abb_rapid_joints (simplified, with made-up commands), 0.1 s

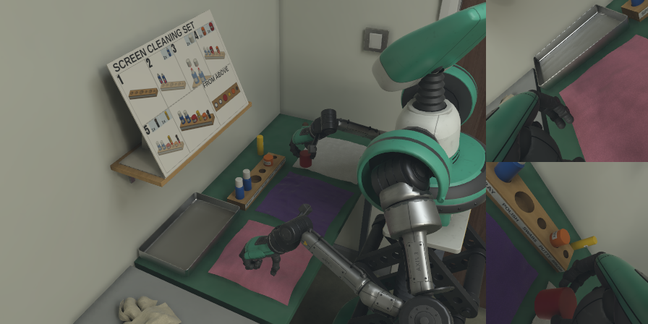R joints 16 29 -30 128 -4 -101 27, 432 -201 93, -2 -35 -94, 100 -3 -1, 36, tips 15 21 124, 24 71 125, 6 73 125, -10 43 56, -22 42 51. L joints -41 44 30 143 39 -65 22, 327 329 86, -1 -1 -100, -100 0 1, 47, tips 15 -16 124, 24 -77 125, 7 -78 125, -10 -40 66, -22 -39 60. Torso joints 282. Base. Camera -90 1070 1029, 43 -70 -57, -87 -49 -5
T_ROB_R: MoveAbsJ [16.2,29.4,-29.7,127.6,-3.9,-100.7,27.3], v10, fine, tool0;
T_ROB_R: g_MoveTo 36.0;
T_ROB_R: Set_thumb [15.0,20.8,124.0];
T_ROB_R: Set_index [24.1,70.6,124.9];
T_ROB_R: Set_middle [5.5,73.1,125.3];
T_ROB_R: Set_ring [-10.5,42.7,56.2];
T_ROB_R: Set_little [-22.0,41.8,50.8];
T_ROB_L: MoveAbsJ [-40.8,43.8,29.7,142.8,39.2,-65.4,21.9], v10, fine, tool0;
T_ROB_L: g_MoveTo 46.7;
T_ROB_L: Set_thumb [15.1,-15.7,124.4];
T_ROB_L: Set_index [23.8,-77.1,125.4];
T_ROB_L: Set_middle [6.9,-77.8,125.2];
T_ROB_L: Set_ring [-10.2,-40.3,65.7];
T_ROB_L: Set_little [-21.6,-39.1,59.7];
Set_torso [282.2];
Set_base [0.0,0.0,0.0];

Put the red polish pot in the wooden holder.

T_ROB_R: MoveAbsJ [21.9,23.1,-34.5,121.2,-6.8,-101.3,27.7], v300, fine, tool0;
T_ROB_R: g_MoveTo 21.4;
T_ROB_R: Set_thumb [16.0,40.4,119.1];
T_ROB_R: Set_index [23.0,61.9,123.0];
T_ROB_R: Set_middle [5.5,62.1,122.2];
T_ROB_R: Set_ring [-10.7,42.9,56.1];
T_ROB_R: Set_little [-21.6,41.9,50.7];
T_ROB_L: MoveAbsJ [-40.8,43.7,29.8,142.8,39.3,-65.4,21.8], v10, fine, tool0;
T_ROB_L: Set_thumb [15.2,-15.8,124.4];
T_ROB_L: Set_index [23.8,-77.8,125.3];
T_ROB_L: Set_middle [6.9,-77.9,125.2];
T_ROB_L: Set_ring [-10.2,-40.1,65.3];
T_ROB_L: Set_little [-21.7,-39.4,59.2];
Set_base [0.1,0.0,0.0];
